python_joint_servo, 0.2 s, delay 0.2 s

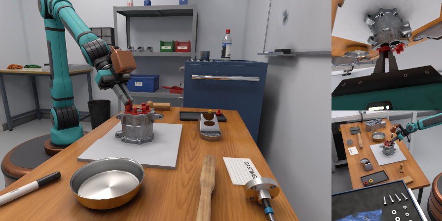R joints 39 -3 122 25 15 -30, 603 -412 138, 63 -37 -68, 51 86 1, 11. Camera 834 -1044 287, -15 95 -27, 99 16 1
arm.servo_j([0.687, -0.052, 2.127, 0.444, 0.268, -0.527])
arm.gripper.move(0.011)

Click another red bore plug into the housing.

arm.servo_j([0.686, -0.037, 2.149, 0.512, 0.233, -0.597])
arm.gripper.move(0.000)
